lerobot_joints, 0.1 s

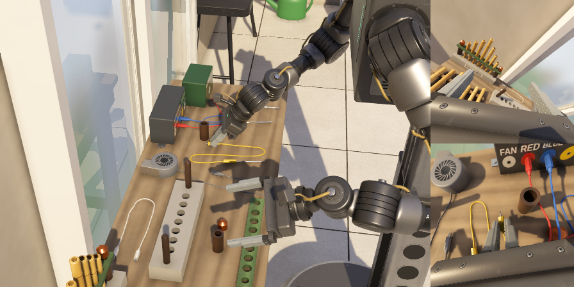R joints 13 24 -53 89 3 -54 -132, 499 -167 31, 57 7 -82, 13 -99 0, 11. L joints -38 27 46 138 -39 -23 -100, 371 478 353, 94 1 -34, 14 -92 35, 110. Torso joints 945. Base. Camera 288 1345 1221, 11 -78 -62, -99 -14 0
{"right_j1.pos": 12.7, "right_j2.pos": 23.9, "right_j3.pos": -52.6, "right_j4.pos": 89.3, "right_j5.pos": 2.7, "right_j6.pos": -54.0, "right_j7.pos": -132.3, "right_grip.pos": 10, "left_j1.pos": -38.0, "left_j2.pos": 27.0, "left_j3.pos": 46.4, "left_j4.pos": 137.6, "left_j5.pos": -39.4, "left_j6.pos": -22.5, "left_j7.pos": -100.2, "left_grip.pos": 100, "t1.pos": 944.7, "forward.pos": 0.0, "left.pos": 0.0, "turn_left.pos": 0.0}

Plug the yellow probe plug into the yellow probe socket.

{"right_j1.pos": 11.5, "right_j2.pos": 25.4, "right_j3.pos": -48.8, "right_j4.pos": 97.4, "right_j5.pos": -0.3, "right_j6.pos": -60.7, "right_j7.pos": -131.7, "right_grip.pos": 0, "left_j1.pos": -38.0, "left_j2.pos": 26.9, "left_j3.pos": 46.4, "left_j4.pos": 137.5, "left_j5.pos": -39.4, "left_j6.pos": -22.4, "left_j7.pos": -100.3, "left_grip.pos": 100, "t1.pos": 945.2, "forward.pos": -0.1, "left.pos": 0.0, "turn_left.pos": 0.0}
